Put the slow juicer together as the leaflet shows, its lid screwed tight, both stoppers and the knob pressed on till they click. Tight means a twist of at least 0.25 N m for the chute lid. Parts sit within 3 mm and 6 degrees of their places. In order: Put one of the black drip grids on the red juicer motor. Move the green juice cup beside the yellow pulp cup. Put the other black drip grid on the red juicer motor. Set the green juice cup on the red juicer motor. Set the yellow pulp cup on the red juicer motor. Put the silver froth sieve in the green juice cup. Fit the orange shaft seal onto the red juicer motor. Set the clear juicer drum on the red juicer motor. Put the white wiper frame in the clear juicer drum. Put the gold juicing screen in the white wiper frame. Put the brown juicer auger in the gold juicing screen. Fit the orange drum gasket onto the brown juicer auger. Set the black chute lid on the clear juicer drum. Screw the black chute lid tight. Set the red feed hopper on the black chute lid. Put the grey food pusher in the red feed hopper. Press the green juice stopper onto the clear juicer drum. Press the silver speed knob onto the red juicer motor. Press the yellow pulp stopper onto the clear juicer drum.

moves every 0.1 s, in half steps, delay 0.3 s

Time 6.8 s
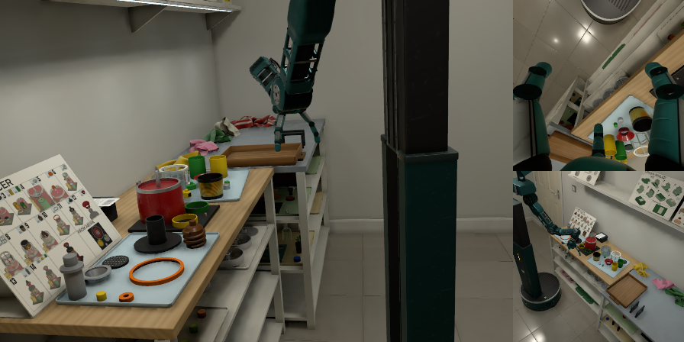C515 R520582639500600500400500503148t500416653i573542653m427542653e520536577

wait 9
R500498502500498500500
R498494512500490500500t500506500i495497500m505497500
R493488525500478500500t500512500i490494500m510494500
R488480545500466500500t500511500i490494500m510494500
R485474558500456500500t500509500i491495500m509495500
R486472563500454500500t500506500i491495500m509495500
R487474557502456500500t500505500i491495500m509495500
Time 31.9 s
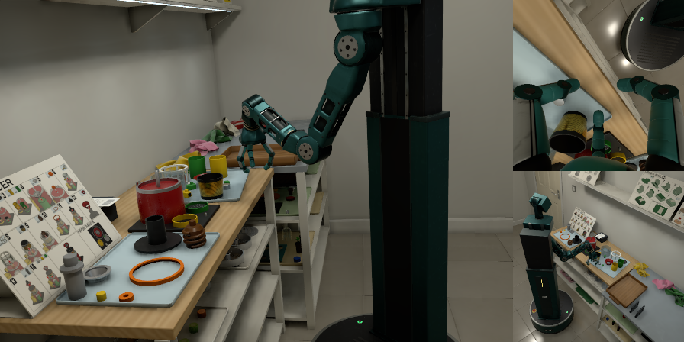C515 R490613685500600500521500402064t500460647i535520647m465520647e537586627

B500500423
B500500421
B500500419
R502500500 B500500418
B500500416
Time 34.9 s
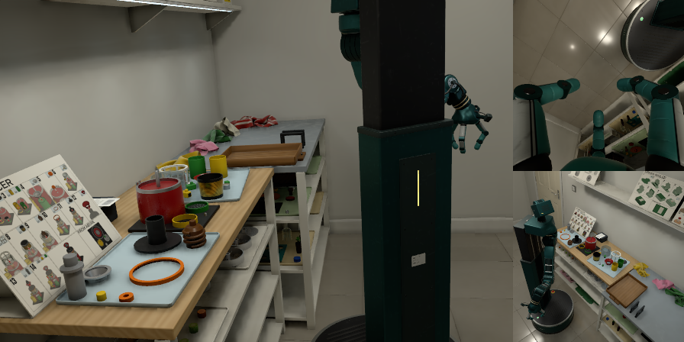C515 R680613684500600500400500506064t500460647i535520647m465520647e612586654

B500500448
B500500452
B500500455
B500500459
B500500463
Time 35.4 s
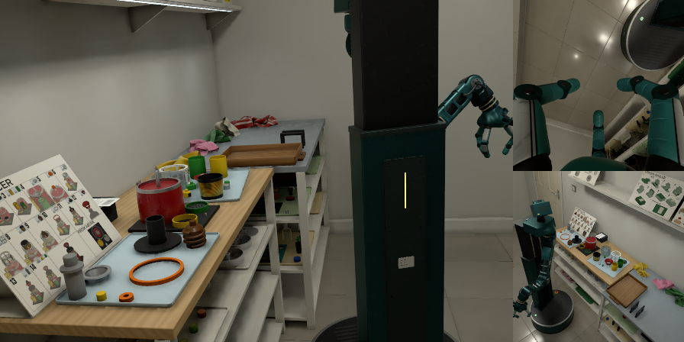C515 R693613662500600500404500527064t500460647i535520647m465520647e621586647

B500500466
B500500469
B500500474
B500500478
R498500502 B500500482
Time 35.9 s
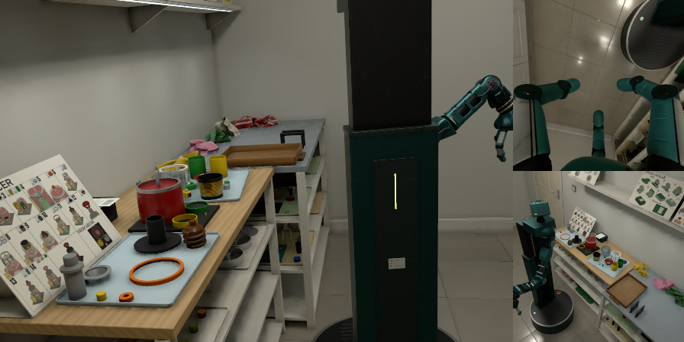C515 R699613646500600500409500541064t500460647i535520647m465520647e626586641

B500500486
B500500490
B500500494
B501500500
B508500509
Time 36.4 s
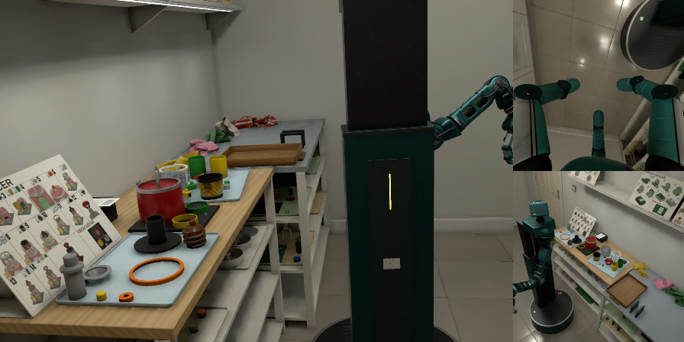C515 R701613638500600500412500547064t500460647i535520647m465520647e628586638

B518501521
R501500506 B530501534
R500500510 B541502545
B550503555
R499500506 B556503563
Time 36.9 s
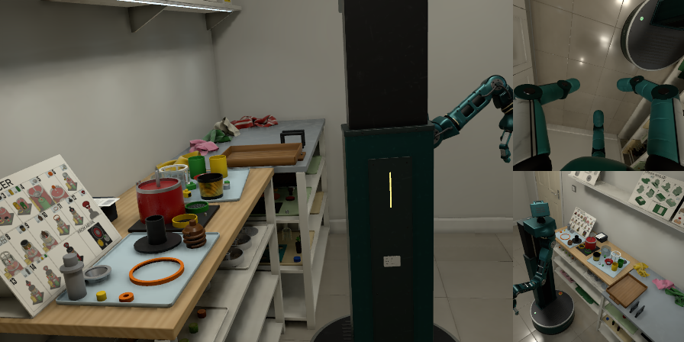C515 R701613646500600500410500544064t500460647i535520647m465520647e628586642

B561504567
R498498502 B565504571
B566504572
B564504571
B560504568
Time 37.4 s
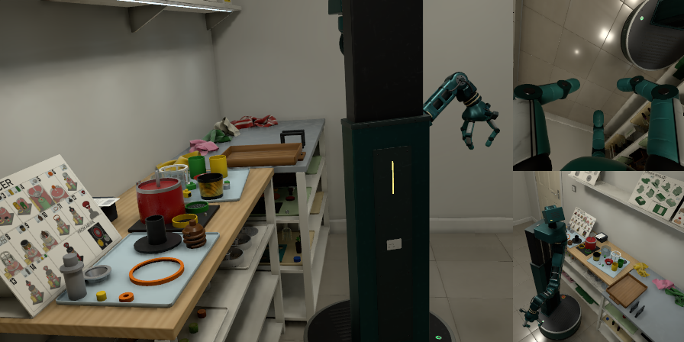C515 R690613702500600500402500522064t500460647i535520647m465520647e620586679

B555504561
B548503552
B539502541
R501500496 B528502530
R503500494 B516501518
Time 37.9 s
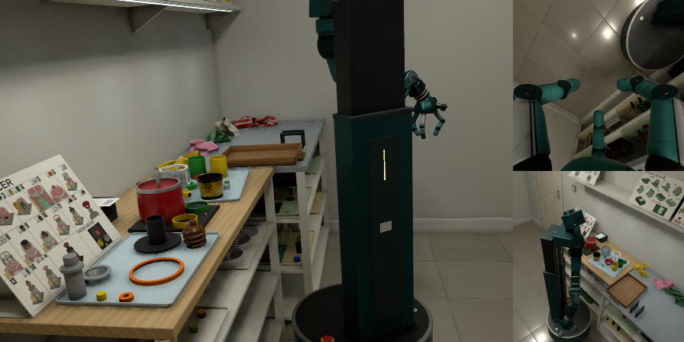C515 R663613760500600500400500497064t500460647i535520647m465520647e601586720

R505498493 B506501506
B500501507
B499501518
R498500500 B499501531
B500501541
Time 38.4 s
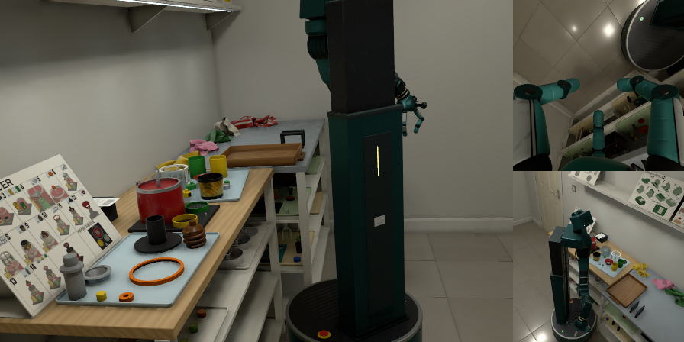C515 R652612775501600500401500489064t500460647i535520647m465520647e591586734

R495500503 B500501550
B500501558
B500501564
R500500500 B500501570
B500501574
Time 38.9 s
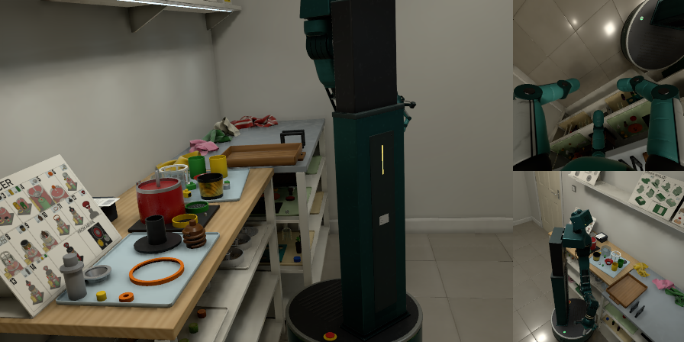C515 R639613786500600500403500475064t500460647i535520647m465520647e586586736

B499501577
B499501579
B500501579
B500501578
B499501574
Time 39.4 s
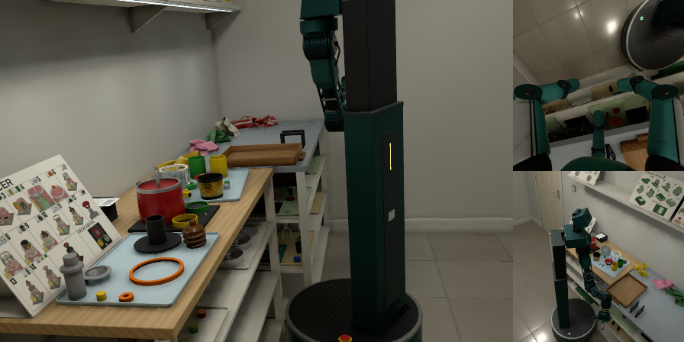C515 R609613801500600500413500450064t500460647i535520647m465520647e572586738

B499501570
B499501565
B499501557
B499501548
B499501539
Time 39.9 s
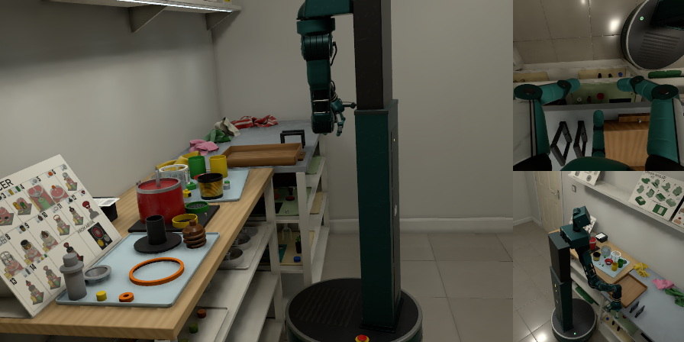C515 R576613807500600500431500428064t500460647i535520647m465520647e558586737

R502500500 B499501529
B500501519
hold
R502500500
hold
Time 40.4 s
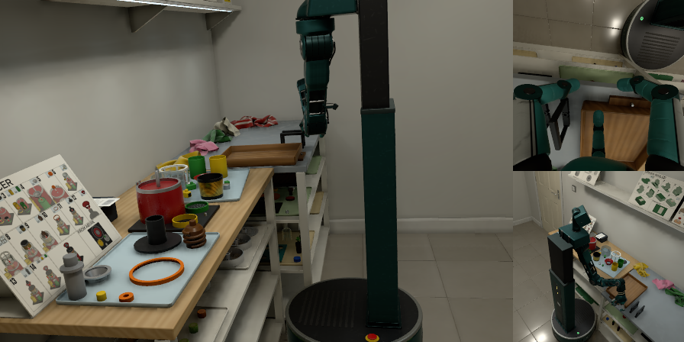C515 R558613806500600500443500418064t500460647i535520647m465520647e550586734

hold
hold
hold
hold
R500502500 B500500500
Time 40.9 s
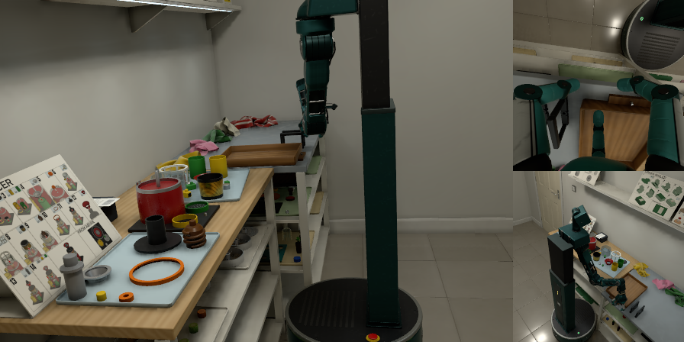C515 R558613806500600500443500418064t500460647i535520647m465520647e549586734

R500510500e500510500
R500524500e500524500
R500536500e500536500
R500544500e500542498
R500550500e501544496
R500548500e501544496
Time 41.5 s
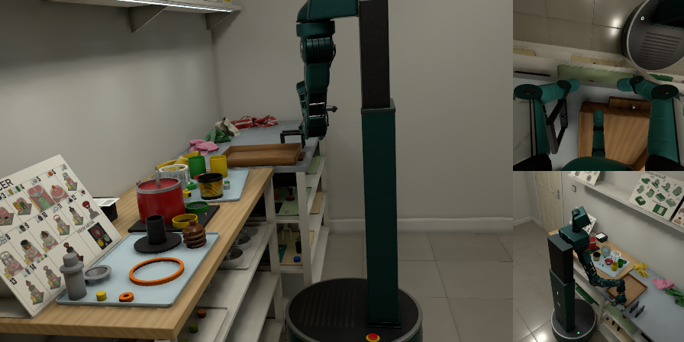C515 R558616806500600500443500418064t500460647i535520647m465520647e549589734

R500542500e500542498
R500540500e500540500
R500540500e500540500
R498538500e500540500
R500548498m498501502e498542498
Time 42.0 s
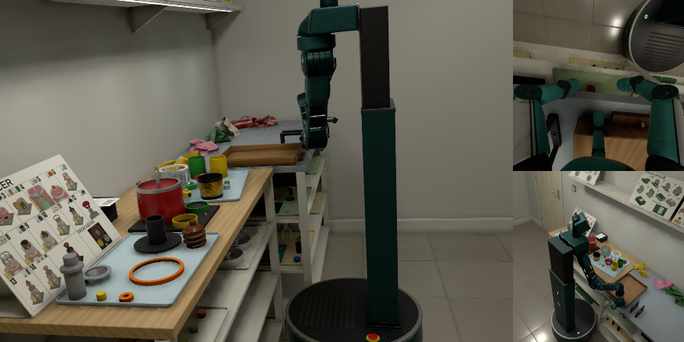C515 R558629806500600500443500418064t500460647i535520647m465520647e549600733

R500562498m497502504e499546494
R502574498m496502507e498550489
R507586497m494503512e496552487
R501504508498500500500t500502497i499499497m495503513e499506506
Rm493504517e499478496
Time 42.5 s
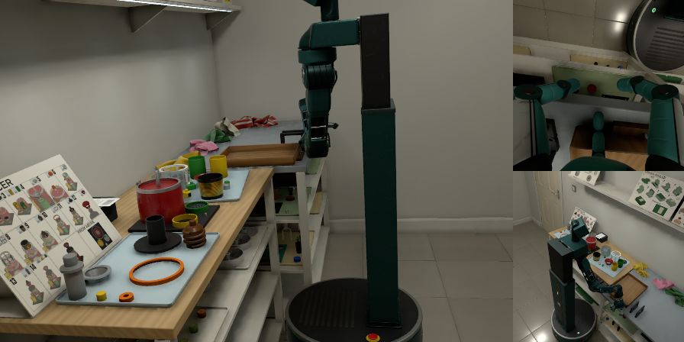C515 R556634807496600504444501417061t500460647i535520647m469518637e550610735

Rm491505511
Rm495503506
hold
R498528498
R498540498m495503504e494522489
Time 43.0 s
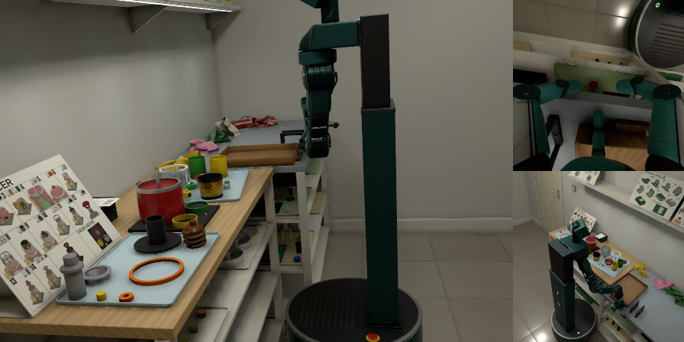C515 R557632808493600505444500417060t500462644i533519644m467519645e551611736

R499558496m495503504e494540489
R501576496e494550487
R503592496e495554481
R500506510498500500500t500501499i499499499e499504504
Re498482498
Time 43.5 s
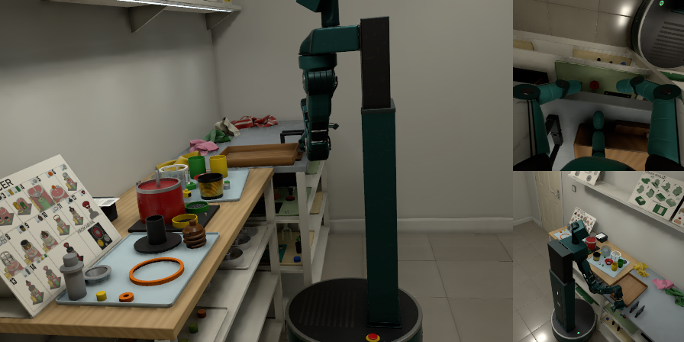C515 R556634809492599507445501417059t500462644i533519644m468518639e551614737

R498512510m492504510
Rm500500503
hold
R499524496m501499501
R501532496m501499501e496518489
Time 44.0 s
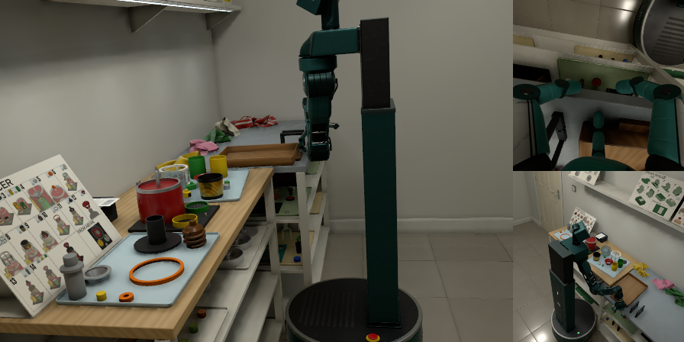C515 R556632811489599508445500417061t500463643i532519643m464521646e551615739

R501548496e496534491
R501562494m502499503e496546489
R503572494e494548487
R505574495m502499509e495540483
R501504508498500500500t500500499i499500499m504498511e500496498
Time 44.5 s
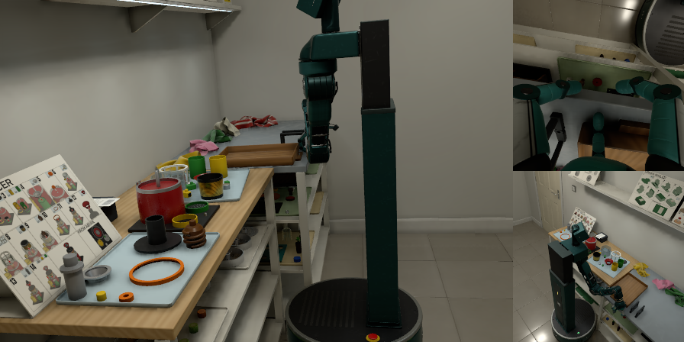C515 R555634811488599510445501417060t500463643i532519643m465520639e551617739

Rm504498514
hold
Rm502499504
hold
R498520498m502499502
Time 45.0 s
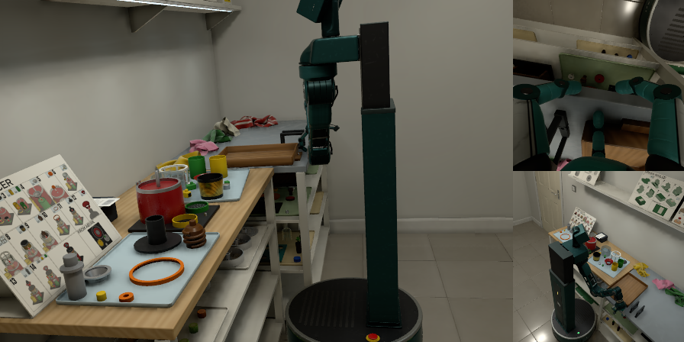C515 R554633812483598511445500417057t500463642i531518643m467519643e552619741

R500512498m502499502e494498491
R501500496m501499501e496486491
R501484496e496474491
R500466498m501499499e497464495
R500448500m500500498e497456504
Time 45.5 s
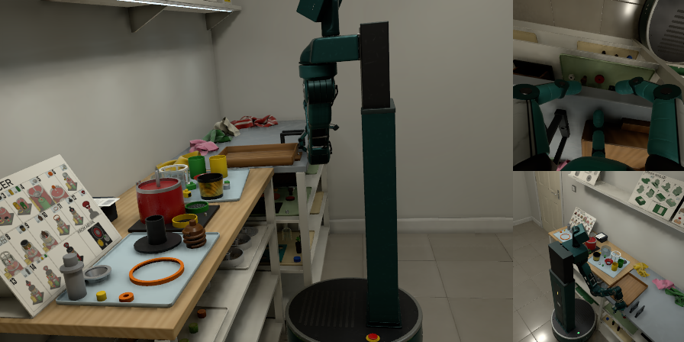C515 R554633812485598510445500417057t500463642i531518642m468518644e552619741

R500448500e499456504
R500454500m499501498e500458502
R500462500e500460498
R500462500e500460498
R500460500e500460498
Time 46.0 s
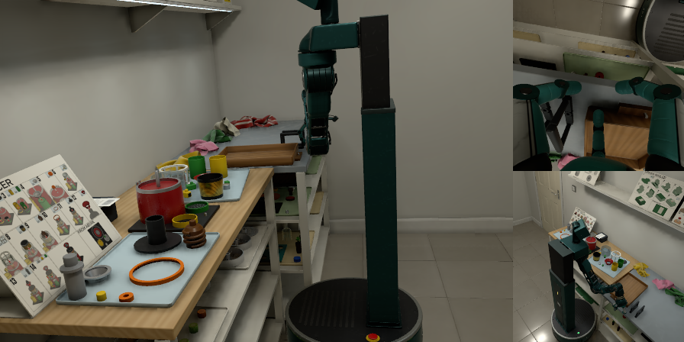C515 R555622812487599510445501417056t500463642i531518642m469518643e552609741

R500458500e500458500
R500458500e500458500
R500460500e500460500
R500464500e500462498
R500464500e500462498
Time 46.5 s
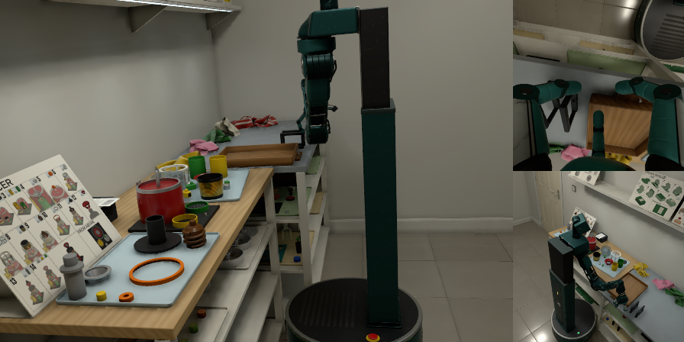C515 R554611812487599510445501417057t500463642i531518642m468518642e552597741

R500460500e500460500
R500458500e500460500
R500460500e500460498
R500460498e500460498
R500464498e501462496
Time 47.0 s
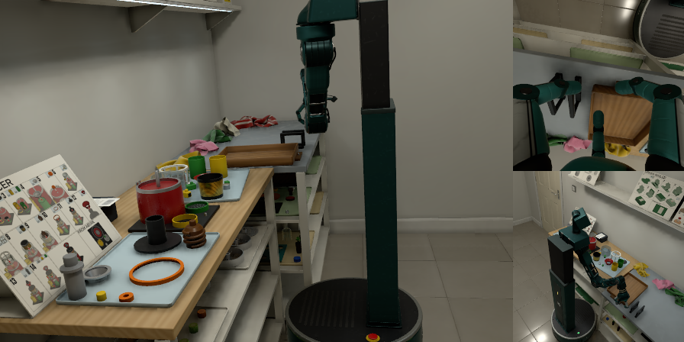C515 R554600812487599510445501417057t500463642i531518642m468518642e552586741

R500470500e499464494
R500482500e499474494
hold
hold
hold
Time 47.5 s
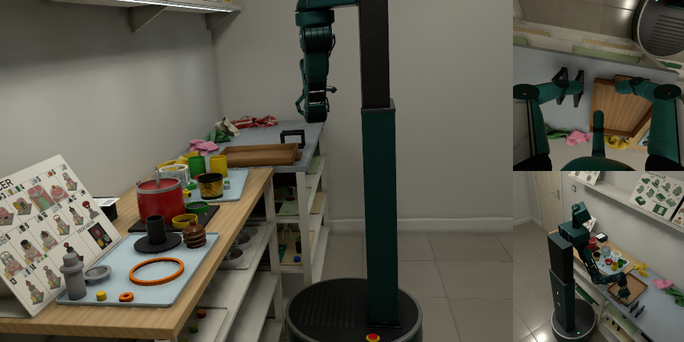C515 R555590812487599510445501417057t500463642i531518642m468518642e552576740

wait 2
R500498500i501500500
Rt500493505i507504505m494504505
Rt500477511i520512511m480511511
Rt500462510i531518510m469518511
Rt500465505i530517505m470517506
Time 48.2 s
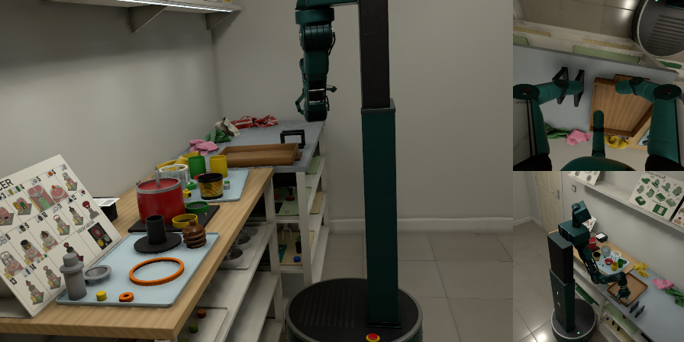C515 R555590812487599510445501417057t500463642i532518643m468518642e552574740

Ri522513500m478513500
Rt500490499i513507498m487507498
Rt500493499
hold
hold
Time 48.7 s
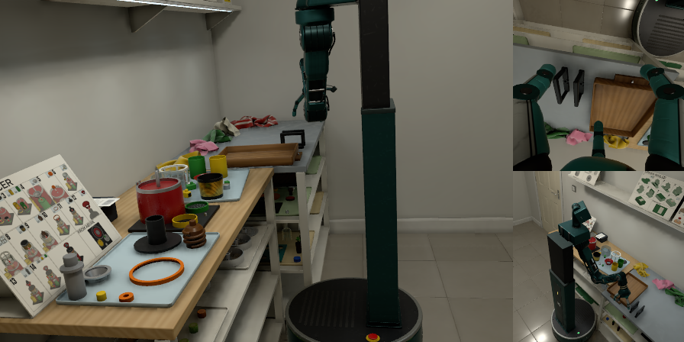C515 R555590812487599510445501417143t500420653i569540653m431540653e552574740

Rt500501500
R494500497t500507500i496498500m503498500
R478500488500498500500t500513500i491495500m508495500
R456500474500494498500t500512500i489494500m511494500
R430504459498490498500t500509500i489494500m510494500
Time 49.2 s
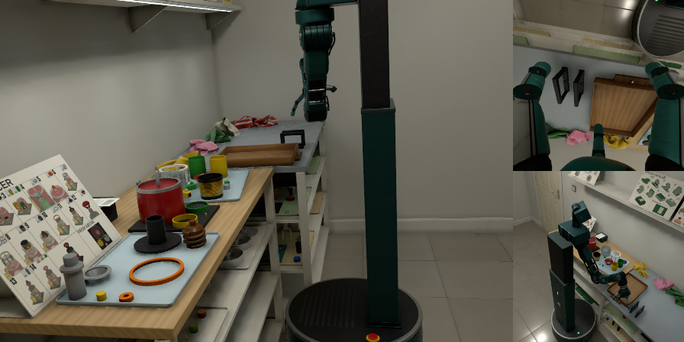C515 R554590812487599510445501417148t500415652i573542652m427542652e552574740

R410508447498488498500t500506500i489494500m510494500
R395510440498486498500t500505500i489494500m510494500
R390512437496486497500t500505500i489494500m510494500
R390512435496486497500t500506500i489494500m510494500
R392512435496484497500t500507500i491495500m510494500
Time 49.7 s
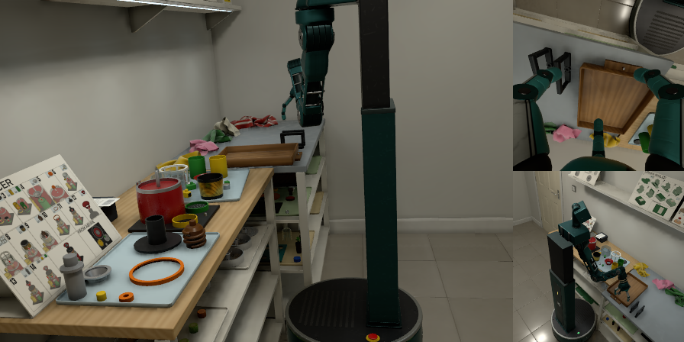C515 R537591802488599509451502413117t500431653i557533652m442533653e545578734

R392512435497482495500t500508500i495497500m504498500
R392514433497484495500t500509500i497498500m504498500
R392514433497488495500t500509500m503498500
R392512435495492493500t500498500i498499500m502499500
R390510437t500503500i492495499m509495499
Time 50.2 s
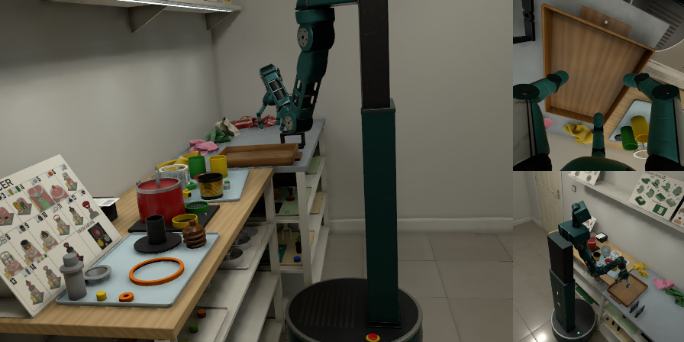C515 R507594784491600505465502406091t500442653i544525652m455526653e533581724

R387510438496500497500i499500500m501500500
R387510438498502498500
R387510438498504498500i501501500m499500500
R389508439498504498500t500503500i502501500m498501500
R389508441498504498500
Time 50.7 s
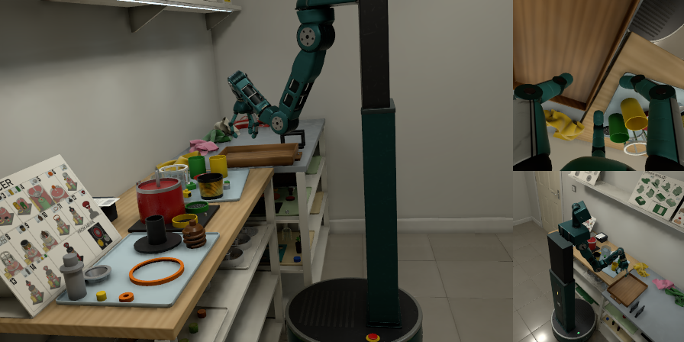C515 R477598767496600502469501405079t500448653i539523652m460523652e519579717

R387510440
R391510441498504500500
R398510445498504500500
R409512453498504500500
R432512463
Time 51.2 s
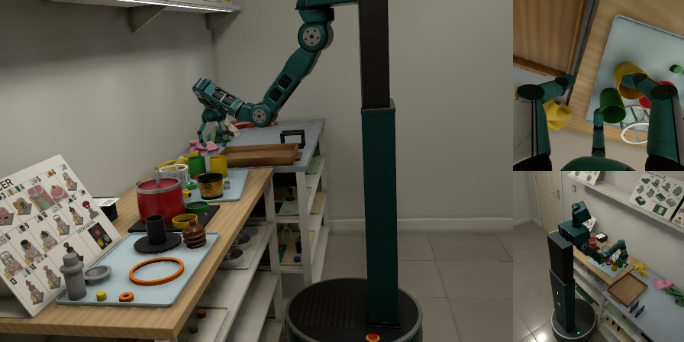C515 R446600750499600501466501406081t500451653i542524652m458524652e500569712

R456510476
R479506490
hold
R502500500
hold
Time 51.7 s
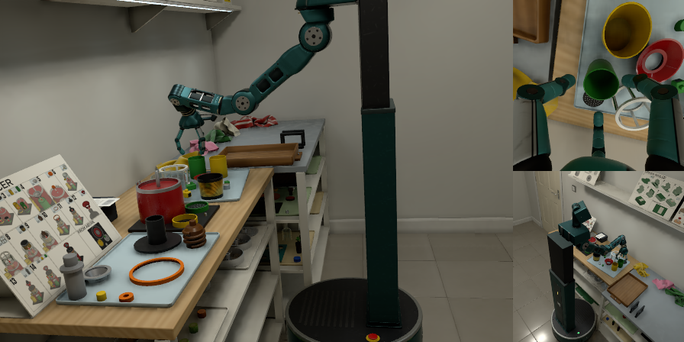C515 R427603740500600500463501407081t500451653i542524652m458524652e485556708

R502504500
R505514497
R507528493498502498500
R505538495
R500542498500500500500
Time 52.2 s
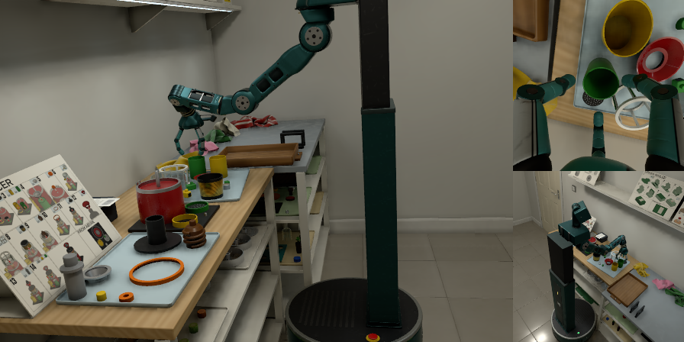C515 R428604740500600500463500407081t500451653i542524652m458524652e485555708

R500536500
R500526500
R500514500
hold
hold
